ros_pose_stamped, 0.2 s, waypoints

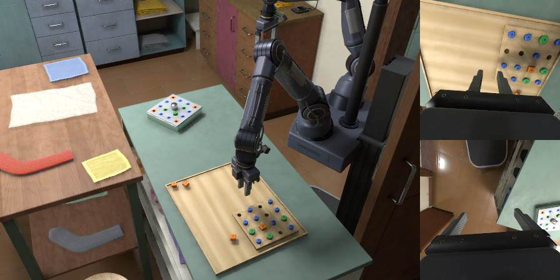R 446 -1 309, 0 0 -100, 0 100 0, 110. L 59 627 98, 0 0 -100, -95 31 0, 32. Base. Camera -536 1451 1157, 52 -57 -64, -74 -67 -1
right_pose: {position: {x: 0.4457, y: -0.0010, z: 0.3088}, orientation: {x: 0.000, y: -1.000, z: 0.001, w: 0.001}}
right_gripper: {position: 0.1100}
left_pose: {position: {x: 0.0591, y: 0.6266, z: 0.0978}, orientation: {x: 0.587, y: -0.810, z: 0.002, w: 0.000}}
left_gripper: {position: 0.0323}
base: {forward: 0.0000, left: 0.0000, turn_left: 0.000}

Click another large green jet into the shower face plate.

right_pose: {position: {x: 0.4454, y: -0.0010, z: 0.3090}, orientation: {x: 0.000, y: -1.000, z: 0.000, w: 0.001}}
left_pose: {position: {x: 0.0046, y: 0.6456, z: 0.0978}, orientation: {x: 0.574, y: -0.819, z: 0.002, w: -0.001}}
